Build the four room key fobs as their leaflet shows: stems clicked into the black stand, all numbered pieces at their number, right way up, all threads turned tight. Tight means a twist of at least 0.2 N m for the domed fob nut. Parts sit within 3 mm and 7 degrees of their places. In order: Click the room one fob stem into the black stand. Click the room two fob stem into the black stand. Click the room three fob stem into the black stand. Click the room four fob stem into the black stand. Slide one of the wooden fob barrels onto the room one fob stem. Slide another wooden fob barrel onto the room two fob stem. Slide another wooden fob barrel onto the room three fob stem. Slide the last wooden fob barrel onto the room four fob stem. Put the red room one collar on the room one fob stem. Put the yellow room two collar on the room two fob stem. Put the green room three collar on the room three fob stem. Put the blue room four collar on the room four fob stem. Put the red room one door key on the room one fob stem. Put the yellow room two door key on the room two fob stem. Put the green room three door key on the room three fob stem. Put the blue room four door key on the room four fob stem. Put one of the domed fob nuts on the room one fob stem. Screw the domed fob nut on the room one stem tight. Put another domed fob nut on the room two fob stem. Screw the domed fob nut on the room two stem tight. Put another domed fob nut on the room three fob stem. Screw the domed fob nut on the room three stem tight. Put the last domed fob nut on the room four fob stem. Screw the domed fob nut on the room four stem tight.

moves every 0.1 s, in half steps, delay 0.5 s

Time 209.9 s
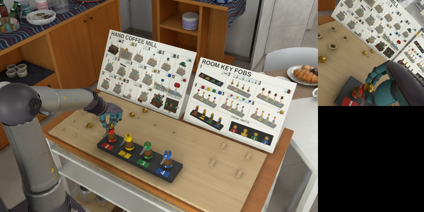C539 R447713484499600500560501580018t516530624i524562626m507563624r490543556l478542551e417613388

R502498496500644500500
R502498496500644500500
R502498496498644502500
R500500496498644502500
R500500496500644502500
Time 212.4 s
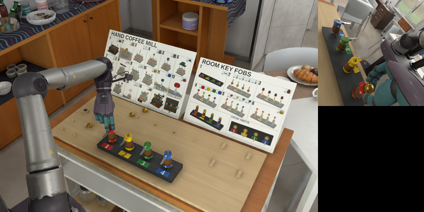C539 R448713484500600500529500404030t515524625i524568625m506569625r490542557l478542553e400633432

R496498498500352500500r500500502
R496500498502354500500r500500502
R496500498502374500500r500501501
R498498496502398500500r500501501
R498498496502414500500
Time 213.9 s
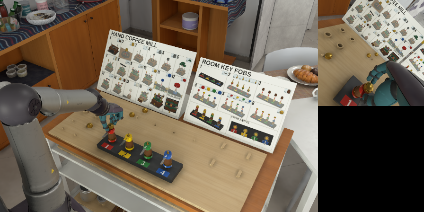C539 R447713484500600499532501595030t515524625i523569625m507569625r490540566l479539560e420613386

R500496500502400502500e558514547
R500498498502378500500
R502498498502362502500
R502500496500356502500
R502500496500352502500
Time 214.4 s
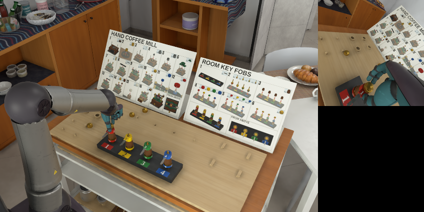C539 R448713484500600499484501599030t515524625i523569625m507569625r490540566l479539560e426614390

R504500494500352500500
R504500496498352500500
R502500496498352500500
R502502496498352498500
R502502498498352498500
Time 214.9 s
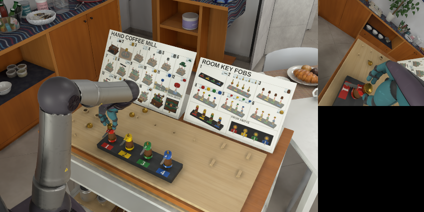C539 R447713484500600500411500546030t515524625i523569625m507569625r490540566l479539560e443620406

R502500498498354498500
R502498498498358498500
R500498498498396496500
R500498498
R500500498498480496500
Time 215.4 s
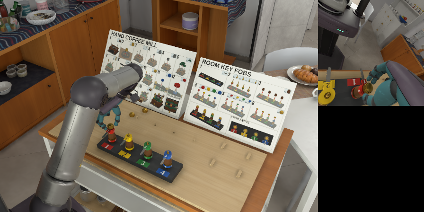C539 R448713484499600501419500441030t515524625i523569625m507569625r490540566l479539560e452632423

R502500498
hold
hold
Rt500506500i500495500m500496500
hold
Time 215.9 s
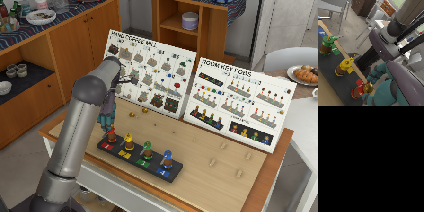C539 R448713484499600500483500401030t515524625i523569625m507569625r490540566l479539560e449634429

Rt500506500m500496500
R500498498500504500500t500501499
R500498496500516500500t501510497i500497499m500497499r500500499l500500499e498498502
R500498496500534500500t502521492i499491497m499492496r500500497l500500497
R500498496502570500500t503531487i498486495m499487494l501500497
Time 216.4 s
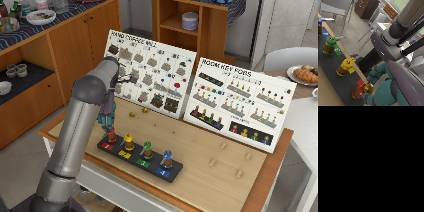C539 R448713484500600500484500401024t515528625i523566625m507566625r490540566l479539560e449634429

R500498496502604500500t504532487i498486495m499486494r500500497
R500498494500628500500r500500497l501501498
R498498496500638500500i498486495l500500498
R498498496500642502500t504530488i498487496m500488495r500500497l500500498
R498498496500642502500t504527489i498488496m500489495r500500497l500500498e479450423
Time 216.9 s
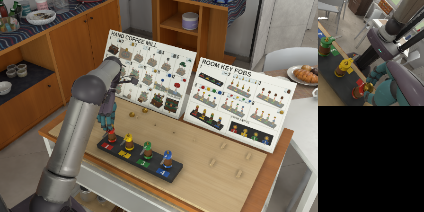C539 R448713484500600500466500406018t515531624i523563625m506564624r490540563l479539557e449634428

R498498498502642502500t503525490i498490496m500490496l500501498
R498498498502642500500t503523492i498491497m500491497r500501498l500501498
R500498498502642500500t503521492i499492497m500492497l500501498
R500498498500644500500t503520493r499501498
R500498498500644500500r499501499
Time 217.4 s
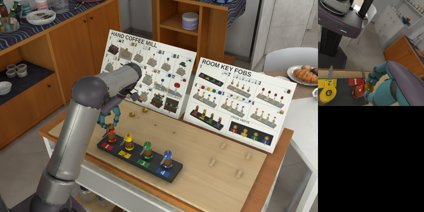C539 R448713484500600500403500477017t515531624i524562625m506563624r491540560l479540554e451627417

R500498498502640500500r499501499l500501499
R500498498502620500500t502521493r500502499
R500498498502600498500
R500500498502584498500t502522492i498490497
R500498498502576498500e457496474
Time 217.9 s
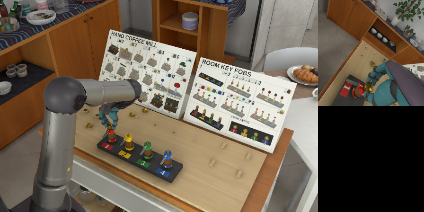C539 R448713484500600499432501573017t515531624i524563624m506564624r490541557l478541552e437616398

R502498498502566498500t503522492m499491496
R500498500500560500500t503523492i498489497m499490496
R502498500500558500500i498489496
R502498500500556500500e478500501
R502500498502556498500
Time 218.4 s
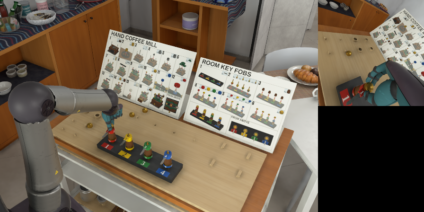C539 R448713484500600499501501600017t515531624i524563625m507564624r490543556l478542551e424613388

R502500498500562498500e471502513
R502498498500570498500
R504498500500574498500
R504498498502584498500
R504498498502604498500
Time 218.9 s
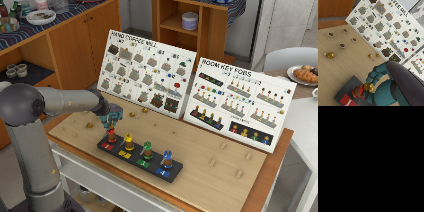C539 R447713484499600499542501591017t515531624i524563624m506564624r490543556l478542551e419613386

R504498498500624498500
R504498498500636500500e431534609
R504498498500642500500t501523492i498490497m500492497
R504498498500642500500
R502500496498642500500
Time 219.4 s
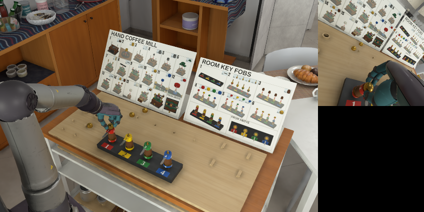C539 R447713484500600500585500553017t516531624i524563624m506563624r490543556l478542551e413614393

R502500496498642500500t502521493i498492498m500494498
R502500496498642502500t503520494i498493498
R502500496500642502500t503519494
R502500496500642502500t502518495i499493498m500495498
R500500496500640502500t502517495i499494498
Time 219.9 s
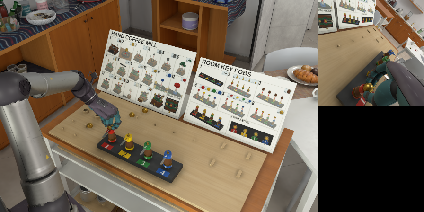C539 R448713484500600501589500454017t515530624i524562624m506563624r490543556l478542551e400623417

R500500496500624504500
R500500496500580504500t503516495i499495498m500495498
hold
Rt504516495
Rt504518494i499493498m500494497
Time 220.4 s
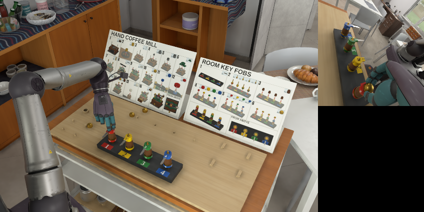C539 R448713484502600500504500400018t514530624i523562625m506563625r490543556l478542551e403636437

Rt504520493m500493497
Rt503517495m500494498
R500498496502498502500t501507498i499497499m500498499
R500496496502492502500t500499500i500501500m500501500
R500496496502472502500t500497500i500503500m500503500
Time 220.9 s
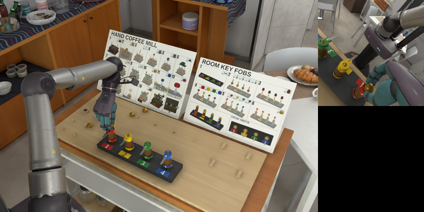C539 R448713484501600499470500405018t514530624i523562625m506563624r490543556l478542551e407639441

R500496498500446504500t500496500i500504500m500504500
R500498498500412502500
R498500500500382502500i500501500
R498498498500364500500t500499500i500501500r500499502l500499502
R498498498500356500500i500501500r500499504l501498503
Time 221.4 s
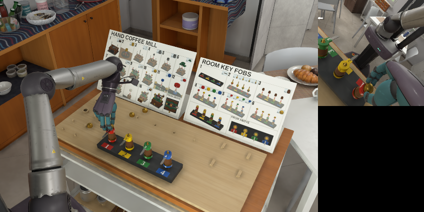C539 R448713484501600500475500403022t514527624i523563625m506565625r490543556l478542551e407638440

R500498498500352500500t501500500i500502501m500501501l501498506
R500498500500352500500r500497504
R498498500500350500500r500498504
R496500498500352500500l500500502
R496500498502352500500
